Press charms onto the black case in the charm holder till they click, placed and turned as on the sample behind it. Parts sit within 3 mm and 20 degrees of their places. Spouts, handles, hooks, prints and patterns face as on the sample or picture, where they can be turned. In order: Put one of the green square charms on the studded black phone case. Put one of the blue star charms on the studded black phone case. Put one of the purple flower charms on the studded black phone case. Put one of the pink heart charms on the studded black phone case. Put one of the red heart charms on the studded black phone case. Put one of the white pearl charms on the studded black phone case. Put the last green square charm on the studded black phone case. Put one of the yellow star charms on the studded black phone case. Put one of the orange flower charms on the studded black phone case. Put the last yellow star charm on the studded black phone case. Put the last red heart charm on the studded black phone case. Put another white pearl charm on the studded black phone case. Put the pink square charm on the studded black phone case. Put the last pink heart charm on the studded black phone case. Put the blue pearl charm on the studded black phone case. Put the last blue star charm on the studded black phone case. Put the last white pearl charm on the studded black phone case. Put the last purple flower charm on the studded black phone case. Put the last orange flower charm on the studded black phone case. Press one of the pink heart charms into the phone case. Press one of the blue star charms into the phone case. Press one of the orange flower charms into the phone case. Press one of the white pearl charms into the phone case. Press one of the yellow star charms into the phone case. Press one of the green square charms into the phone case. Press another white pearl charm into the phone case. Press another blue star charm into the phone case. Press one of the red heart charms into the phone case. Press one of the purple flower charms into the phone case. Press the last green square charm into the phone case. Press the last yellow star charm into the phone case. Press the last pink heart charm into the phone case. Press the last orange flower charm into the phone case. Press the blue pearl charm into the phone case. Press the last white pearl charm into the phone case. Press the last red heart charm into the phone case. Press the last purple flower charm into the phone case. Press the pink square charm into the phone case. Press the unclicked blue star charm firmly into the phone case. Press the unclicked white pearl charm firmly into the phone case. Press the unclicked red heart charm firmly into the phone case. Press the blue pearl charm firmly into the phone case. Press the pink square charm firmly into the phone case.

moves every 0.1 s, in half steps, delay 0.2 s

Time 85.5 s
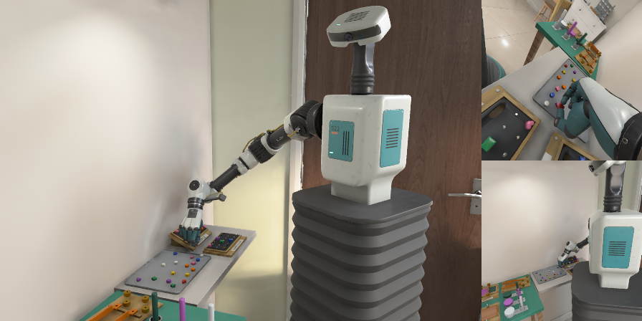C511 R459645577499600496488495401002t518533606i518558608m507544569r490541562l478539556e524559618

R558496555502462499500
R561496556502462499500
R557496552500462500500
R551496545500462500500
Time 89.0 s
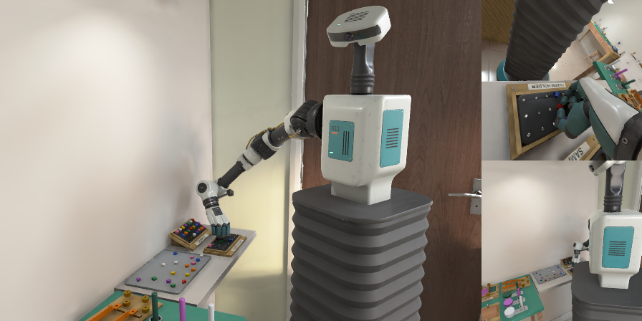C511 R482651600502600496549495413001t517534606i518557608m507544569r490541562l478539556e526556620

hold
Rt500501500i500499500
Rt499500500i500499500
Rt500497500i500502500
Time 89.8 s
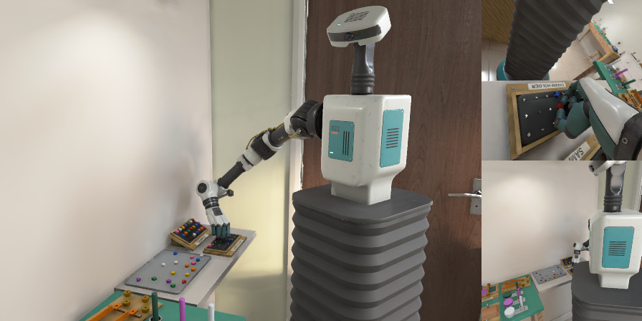C511 R482651600502600496549496413004t517532606i518559608m507544569r490541562l478539556e526556620

Rm500500504r500499503
Ri500501500m499500502r500500502l501500502
Rm499500502r500500502
Rr500500502l501500501
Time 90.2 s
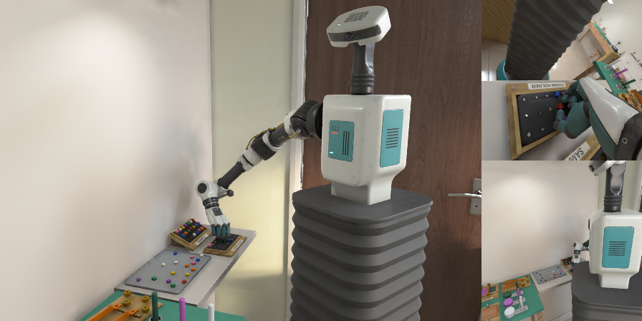C511 R482651600502600496549496413007t517531606i518563608m507544573r490540564l478539558e526556620

R501494497t500497501i499503500
R501490497m500500501
R501484497i500502500
R501478497
R501474497
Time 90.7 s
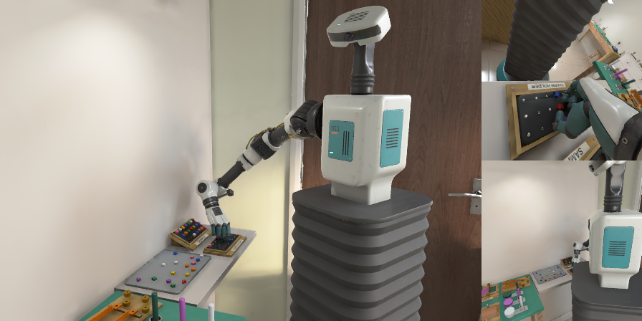C511 R482650600502600496549496413011t517528607i517566608m506543574r490540566l479539559e526556620

R497472490500502500500
R494474480500506500500
R489478463500510500500
R483482446500512500500
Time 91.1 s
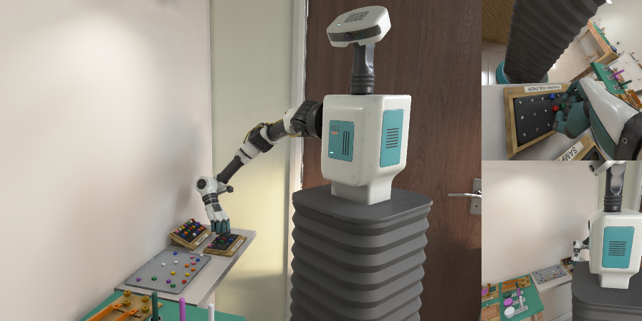C511 R482646599502600496548496413011t517528607i518566608m506543574r490540566l479539559e524549622

R475488427500514500500
R470492417501516502500
R466494405500516500500
R464494401500516500500
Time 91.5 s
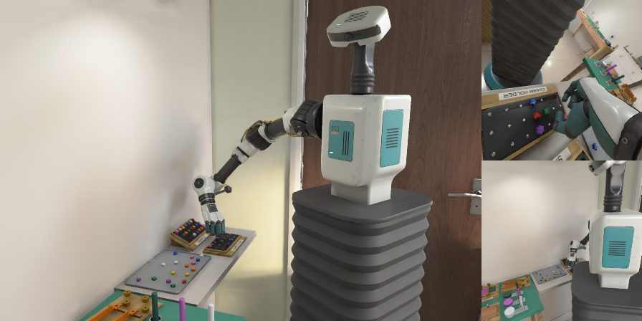C511 R477644587502600496540496409011t517528607i518566608m506543574r490540566l479539559e521547622

R461496401500516500500
R462496402500516500500
R463498400500516500500
R463498400500514500500
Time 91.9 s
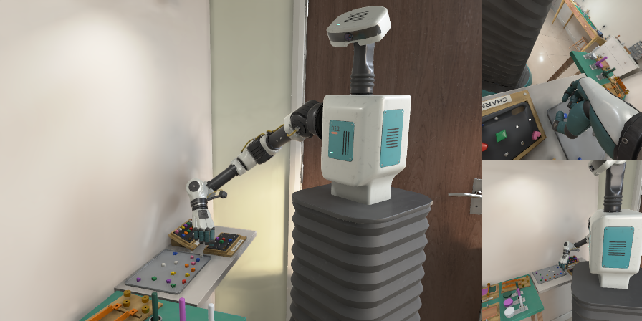C511 R469644568501600496530496405011t517528607i518566608m506543574r490540566l479539559e523560617

R461496401498514501500
R461496401499516503500
R464496401501516502500
R464496401500516500500
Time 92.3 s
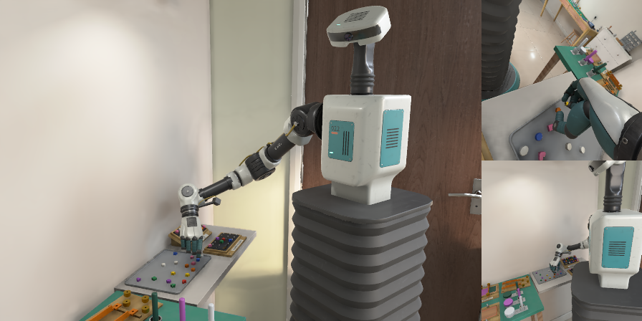C511 R461644548501600495520495402011t517528607i518566608m506543574r490540566l479539559e520574605

R463496404500516500500
R462498402500516500500
R464498401501516502500
R465496403501516502500
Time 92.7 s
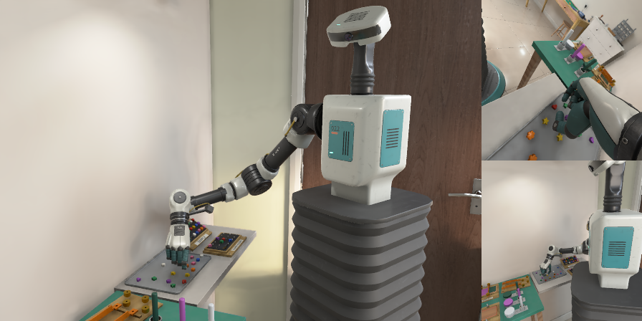C511 R453644527501600496508496400011t517528607i518566608m506543574r490540566l479539559e516585590

R465496403498516501500
R465496403498514501500
R467496407501514502500
R469496415501516502500
